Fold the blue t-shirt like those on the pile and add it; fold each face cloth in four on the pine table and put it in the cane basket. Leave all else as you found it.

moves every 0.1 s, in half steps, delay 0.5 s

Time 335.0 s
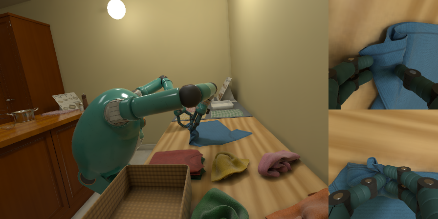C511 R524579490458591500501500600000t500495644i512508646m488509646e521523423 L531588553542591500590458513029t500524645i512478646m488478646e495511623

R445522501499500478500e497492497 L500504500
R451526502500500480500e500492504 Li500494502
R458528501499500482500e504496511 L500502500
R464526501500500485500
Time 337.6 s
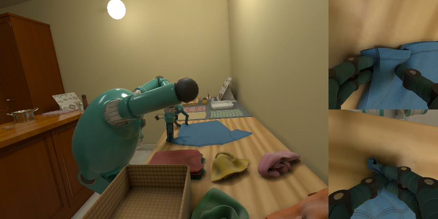C511 R496588491492600500501500600000t500496644i512508646m488509646e518517420 L522590561525597499597475505028t500524645i512479646m488478646e487511630

L487506514501502512500
L488506512500502509500
hold
L496506505
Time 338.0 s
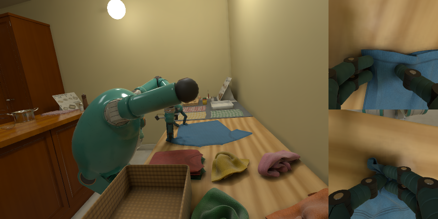C511 R496588491492600500501500600000t500496644i512508646m488509646e518517420 L517590565512599500599488501030t500524645i512478646m488478646e484511632

hold
L497506503i500492502m500501500
Li500493502
Rt500519488i500484491m500485492
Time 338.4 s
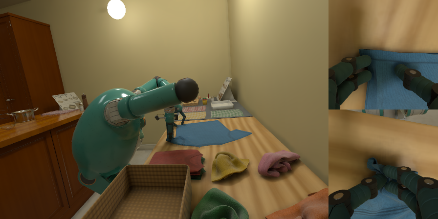C511 R496588491492600500501500600000t500496644i512508646m488509646e518517420 L516590566508600500600492499031t500524645i512475647m488476646e482512633

Rt500498497i500501497m500501498
Rt500482501i500514500m500513500 Li500493502m500502500
Rt500478502i500516501m500516501 Li500494502
Rt500480502i500516501m500515501
Rt500492501i500507501m500507501 Lm500500501
Ri500502500m500502500 Li500494502m500499500
Rt500501500 Li500495502
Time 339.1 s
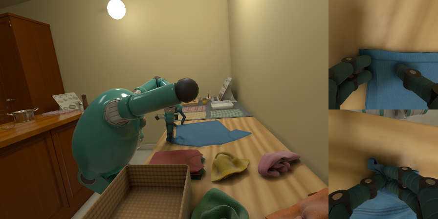C511 R496588491492600500501500600002t500491643i512511645m488512645e518517420 L515590566508600500600492499031t500524645i512475647m488477646e482512633

Rt500501500m500499500
hold
Li500495502
hold
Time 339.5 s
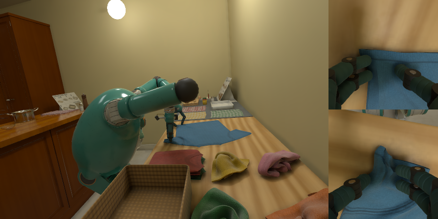C511 R496588491492600500501500600033t500474645i512524647m488525646e518517420 L515590566507600500600493499031t500524645i512476647m488477647e482512633

hold
Li500495502
Li500496501
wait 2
R500488500499492497500
R500476500500484496500
R499474502501480494500
R499478502502478495500
R500488500502476496500 Li500497501
R500496500501472498500
R499500502500470500500
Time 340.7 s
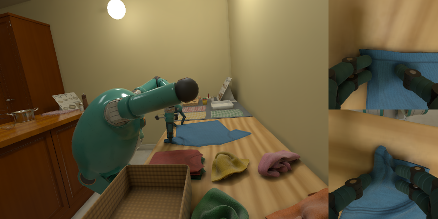C511 R496587491493600499497501600032t500475645i512524647m488524647e518515420 L515590566507600500600493500031t500524645i512476647m488477647e482512633

R499502502500468500500
R497502501500466500500e501496503 Li500497502
R496500500501464498500
R495500502501462498500
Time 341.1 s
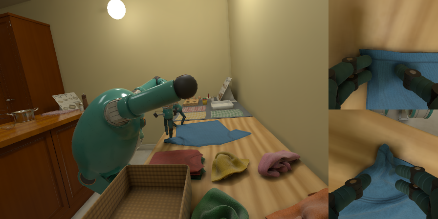C511 R496583491497600500479500598032t500475645i512524647m488524647e518514420 L515590566507600500600493500031t500524645i512476647m488477647e482512633

R495500502500462500500
R495500502500462500500 Li500497501
R495500502500464500500
R492502503500464500500
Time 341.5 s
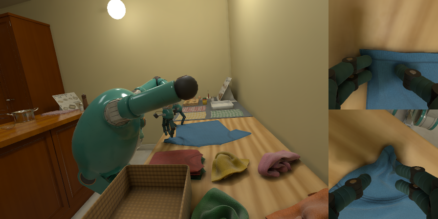C511 R496583491497600499455499589032t500475645i512524647m488524647e518514421 L515590566507600500600493500031t500524645i512476647m488477647e482512633

R492502503501464498500
R492500503501466498500
R492500503500466500500
R492502503500468500500
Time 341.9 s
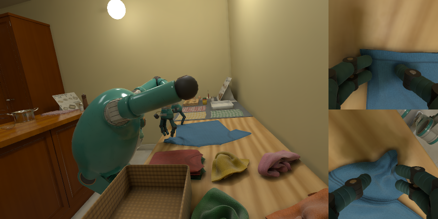C511 R495583491498600499431499572032t500475645i512524647m488524647e519515422 L515590566507600500600493500030t500524645i512477647m488477647e482512633

R493502501500472500500
R493500501500474500500e501496503 Li500498501
R494500504500476500500
R494500504501480498500 L501506503500500500500
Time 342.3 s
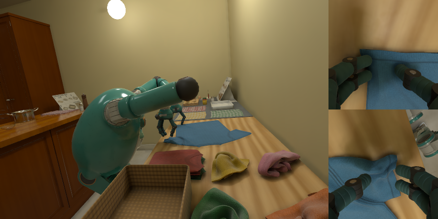C511 R493583492499600499414500551032t500475645i512524647m488524647e520517424 L515590566507600500600493500030t500524645i512477647m488477647e482512633

R495500502503482499500
hold
hold
hold
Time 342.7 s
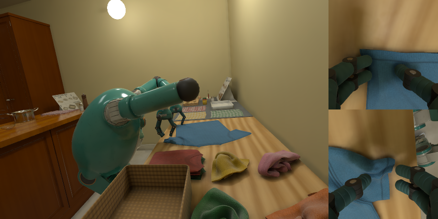C511 R491583492499600499405500531032t500475645i512524647m488524647e520517425 L515590566507600500600493500030t500524645i512477647m488477647e482512633

R512504497497502501500
R526510492497506501500
R526516490500510500500
R521520492500510500500
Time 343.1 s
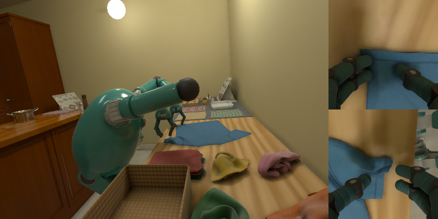C511 R490583493500600500402500521032t500475645i512524647m488524647e520517425 L515590566507600500600493500030t500524645i512477647m488477647e482512633

R512522497500506500500
R504522500
hold
R499504502
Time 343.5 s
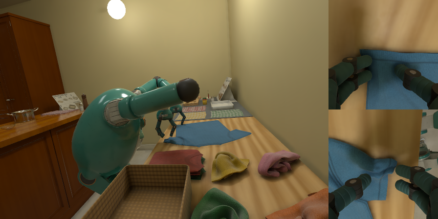C511 R494585491500600499403500525032t500475645i512524647m488524647e520519422 L515590566507600500600493500030t500524645i512477647m488477647e482512633

hold
hold
hold
Li500499501
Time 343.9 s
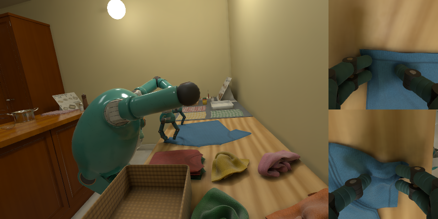C511 R495589491499600499404500528032t500475645i512524647m488524647e520522421 L515590566507600500600493500030t500524645i512477647m488477647e482512633

R500502500
R500504500
R502506501
R502506501
R500504500
R500504500
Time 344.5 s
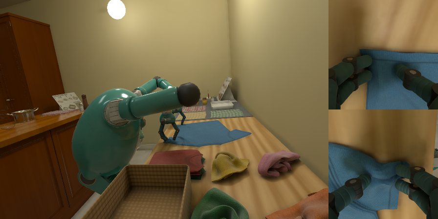C511 R495589491500600499404500528032t500475645i512524647m488524647e520522421 L515590566507600500600493500030t500524645i512477647m488477647e482512633

R500504500
R500504500
R500506500
hold
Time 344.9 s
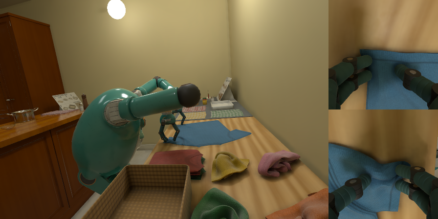C511 R495590491500600499404500528032t500475645i512524647m488524647e520523421 L515590566507600500600493500030t500524645i512477647m488477647e482512633

R502504501
R502506501
hold
R502504501
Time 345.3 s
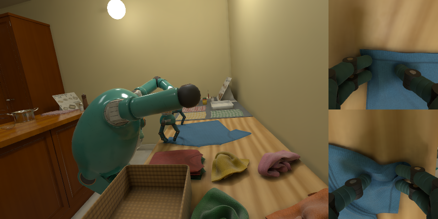C511 R495591491499600499404500528032t500475645i512524647m488524646e520523421 L515590566507600500600493500030t500524645i512477647m488477647e482512633

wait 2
R500504500m500501501
R497504497
R494504493
R493504492m500502501
R493504492i500500501
R493504492
R493504492m500503501
R502494490492492490500
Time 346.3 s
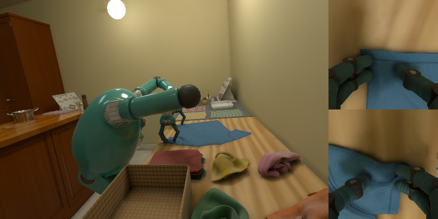C511 R495591490500600500404500528031t500475645i512524646m488523646e520524421 L515590566507600500600493500030t500524645i512477647m488477647e482512633

R498498495496496494500
R492510499504504506500i500501500
R493510497m500500499
Ri500502500m500502500
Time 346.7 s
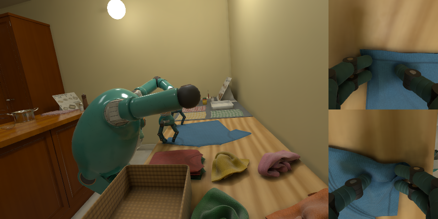C511 R493591489500600500404500528031t500475645i512523647m488523646e520523420 L515590566507600500600493500030t500524645i512477647m488477647e482512633

Rm500502501
Ri500503500e504544500
Rt500502500i500500501m500500501e505556498 Lt500499500i500502500m500502500
Rt500505500i500497501m500497501 L502504501t500496500i500505500m500505500
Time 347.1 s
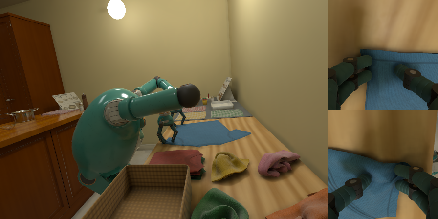C511 R492591488500600500404500527030t500475645i512522646m488523646e519524419 L515590566507600500600493500030t500524645i512477647m488477647e482512633

Rm500497501 L504504502
R501506498t500505500i500496500m500496500 L504504502t500496500i500505500m500505500
Rt500505500i500495500m500495500 Lt500496500i500504500m500505500
Rt500505500i500495500 Li500504500m500505500
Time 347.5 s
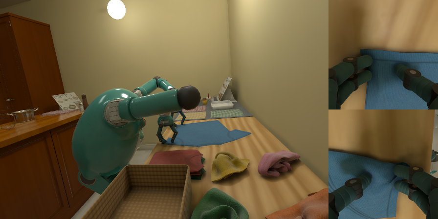C511 R492592488500600500404500527030t500475645i512522646m488522646e520530419 L515590567507600500600493500030t500524645i512477646m488477646e482512633

Rt500505500i500496500m500496500 Lt500496500i500504500m500505500
Rt500505500i500496501m500496501 Lt500496500m500505500
Rt500505500i500496501 Li500503501m500505500
Rt500505500i500496501m500496501 Lt500496501i500503501m500505500
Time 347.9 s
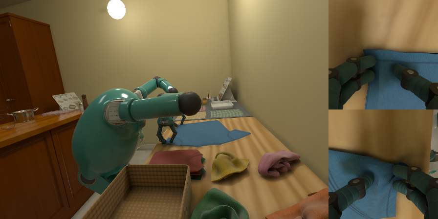C511 R492591488500600500404500527022t500480645i512519646m488519646e520530419 L515590567507600500600493500021t500520645i512483646m488482646e482512633

Rt500505500i500495500m500496500 Lt500496500i500504500m500505500
Rt500505500i500495500m500495500 Lt500496500i500504500m500505500
Rt500506500i500495500m500495500 Lt500495500i500504500m500505500
Ri500495500 Lt500495500i500504501m500506500
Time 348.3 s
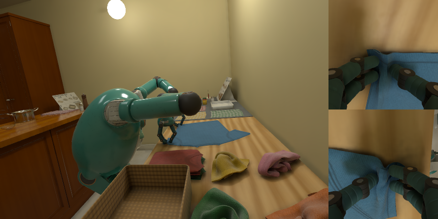C511 R492591488500600500404500527012t500485646i512514646m488515646e520530419 L516590567507600500600493500011t500515645i512487646m488487646e482512633

Rt500506499i500495500m500496500 Lt500495500i500504501m500506500
Rt500501499i500494500m500495500 Lt500494499i500505500m500507499
Ri500499500 Lt500498499i500506499
Rm500494500 Lt500492496i500506497m500508496
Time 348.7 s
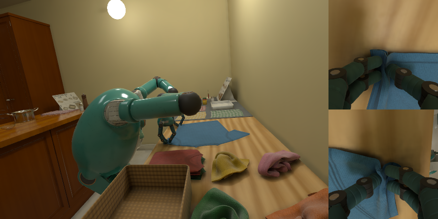C511 R492591488500600500404500527002t500490646i512509646m488510646e520530419 L516590567507600500600493500003t500512646i512491646m488492647e482512633

Ri500500499m500494500 Lt500479489i500515492m500517491
Rt500508497i500494498m500495498 Lt500469481i500523487m500525486
Rt500520490i500485493m500487493 Lt500467479i500524486m500527484
Rt500530481i500476487m500479487
R501506498499502502500t500532479i500476486m500476486
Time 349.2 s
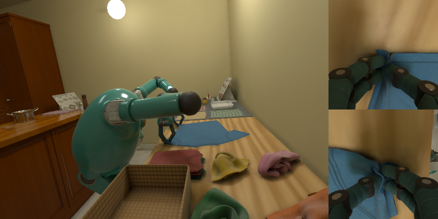C511 R492591488500600500404500527000t500490646i512506647m488507647e520530419 L515590567507600500600493499000t500511647i512495648m488495648e482512633

hold
hold
hold
hold
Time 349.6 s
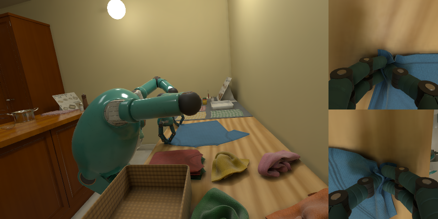C511 R492591488500600500404500527000t500491646i512504646m488505646e520530419 L516590567507600500600493499000t500509646i512497646m488496647e482512633

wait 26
R504494500499498502500 L502500501502500505500
R511482500499496506500 L504496500501502512500
R516472498500494509500 L506492501501502513500
R518468499502494510500 L506490501501502513500
R520468500501494512500 L507488499502502516500
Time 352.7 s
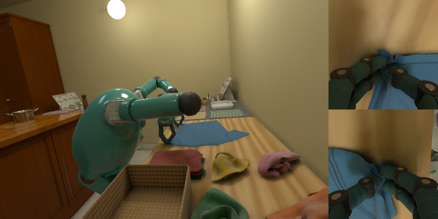C511 R492592488499600500404500528000t500492645i512504646m488505646e520530419 L516590567507600500600493499000t500509646i512497646m488496647e482512633

R525468498501492512500 L510490498501502518500
R531470499501490512500 L511492500500502515500
R536472499503488512500 L511492500501502512500
R540474498504488511500 L513492499502500510500
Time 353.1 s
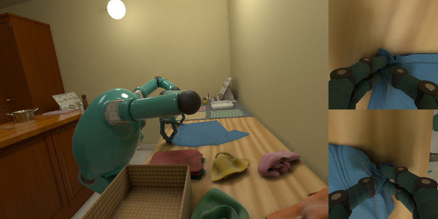C511 R495586488494600500403494524000t500492645i512504646m488505646e518528416 L516589567498600500600502498000t500508646i512497646m488496647e485511631

R547474497502488510500 L518492499500500509500
R553476500503488512500e501496503 L518494499500500511500
R555482500503486512500e503498503 L518496499501500512500
R556490497503486512500 L518498499501500512500
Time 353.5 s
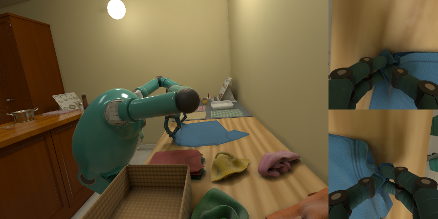C511 R501580488484599500403484517000t500492645i512504646m488505646e517526413 L518587567486599501599514497000t500508646i512497646m488496647e489511628

R556496497503488512500 L518498499500500511500
R555502499504488511500 L518500499500500509500
R555510499506488511500 L518502499500500509500e519498482
R555514499505490513500 L518502499500500511500
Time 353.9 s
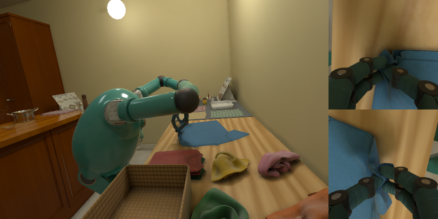C511 R513575487475597501403475507000t500492645i512504646m488505646e517526414 L522585566478598501598522497000t500508646i512497646m488496647e493512625

R554518498503490512500 L518502499500500509500
R549520498504490511500e509500524 L515504500500500509500
R542518499505492509500e509492524 L515504500500500509500
R538520499504492506500e509504524 L513504499501500507500
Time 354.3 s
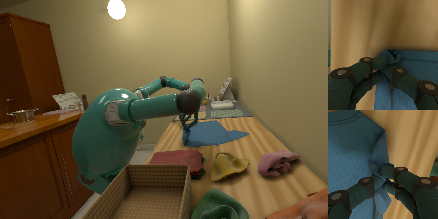C511 R525575487466594501406466497000t500492645i512504646m488505646e519529417 L526585566471596501596529497000t500508646i512497646m488496647e497512622

R534524498504494506500e509512524 L511506500501500507500
R531524499504496506500 L511506500
R527526499502496505500 L511506500500500504500
R520528500502494505500 L509506500500500504500
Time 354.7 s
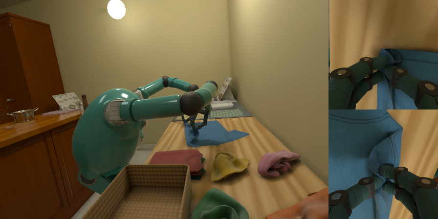C511 R535579486457590501410457489000t500492645i512504646m488505646e521531423 L529585566464593501593536497000t500508646i512497646m488496647e501513618

R518522499502496505500 L507504499500500504500
R511512500 L504502500
hold
hold
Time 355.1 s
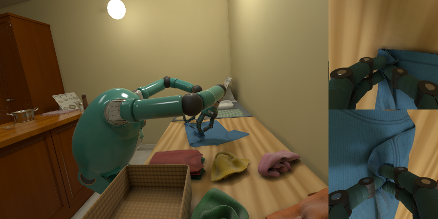C511 R542584486452588502413453484000t500492645i512504646m488505646e523534428 L531587566460592502591540497000t500508646i512497646m488496647e503515616

hold
R501500498499502488500i500477487m500477487 L500500500500500491500t500469479m500526484
R500500500499504478500t500519488i500487492m500487492 L500500500500500480500t500479487i500512492m500515490
R500498500499504473500t500497498i500508499m500507499 L501498498498500475500t500502497i500492499m500494498
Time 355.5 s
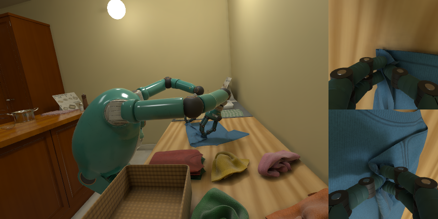C511 R544587486450587501415451482000t500492645i512504646m488505646e524536430 L532587566458591502591542497000t500508646i512497646m488496647e504515615

R504498500498504475500t500481500i500522500m500521500 L503498499498500475500t500519500i500477501m500479500
R511498500498504475500t500477501i500525501m500524501 L511500500500500476500t500523501i500475501m500476500
R517498501499506473500 L518500499499500478500i500480501m500479500
R521496498499506473500t500492501i500508501m500508501e494478484 L521498498497500477500t500508500i500491500m500491500
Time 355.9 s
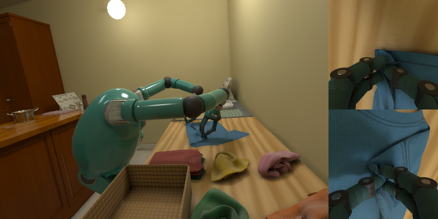C511 R545587486457590502411458484000t500492645i512504646m488505646e523535427 L533587566464593502593536497000t500508645i512497646m488495647e502514617

R521496498498504475500t500499500m500502500e496480489 L520498500498500475500i500498500
R520498500498504475500 L520496500500500476500
R520498500499504473500 L521496498500500476500t500499500m500501500
R519496497499504473500 L519496497498500475500e484490510
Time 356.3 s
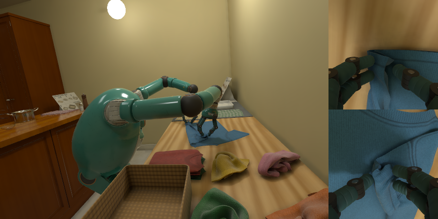C511 R547587486476597502404477487037t500472645i512526646m488526646e521532422 L535587566482598501598518497036t500528645i512474646m488474646e498513621

R518496499498506475500 L518496499497500477500
R518496499498506475500 L518496499499500478500
R519496497497504477500 L520496500499500478500
R521496498498502486500 L520498500499500487500
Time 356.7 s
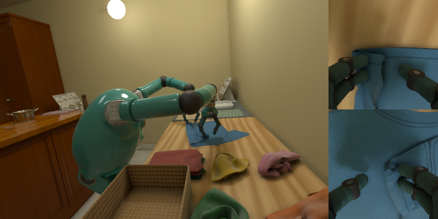C511 R552586486496600501401497491040t500471645i512528647m488528646e520529420 L540586566501600501600499497041t500530645i512472646m488471647e495512623

R520498500 L520500500500500496500
R520500500 L521500498
R518500499 L518500499
R517500501 L515502500
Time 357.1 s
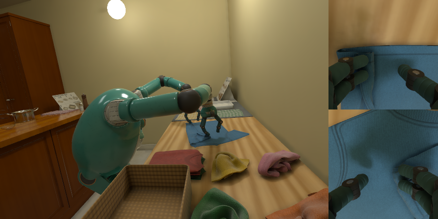C511 R557585486515599500401515494040t500471645i512528647m488528646e519527417 L545585566519598499598481496040t500529645i512472646m488472647e492511626

R515500500501500498500 L513502499
R509500500 L509500500
R503500499
hold
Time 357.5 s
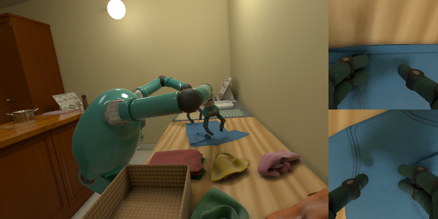C511 R561585486517599499402517494040t500471645i512528647m488528646e520528419 L549585566520598499598480496040t500529645i512472646m488472647e494511624

hold
hold
hold
B507500500
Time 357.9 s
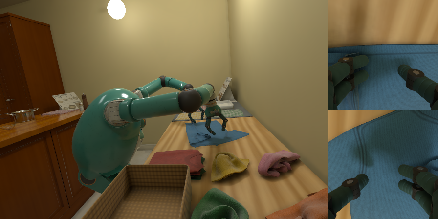C511 R563585486518598499402518494040t500471645i512528647m488528646e520528419 L551585566520598499598480496040t500529645i512472646m488472647e495512624

B520500500
B530500500
B529500500
B516500500
L494496499
hold
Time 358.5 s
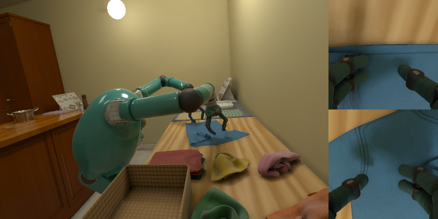C511 R566584486519598499402518494040t500471645i512528647m488528646e524528419 L554585566521598499598479496040t500529645i512472646m488472647e498512624

hold
hold
hold
hold
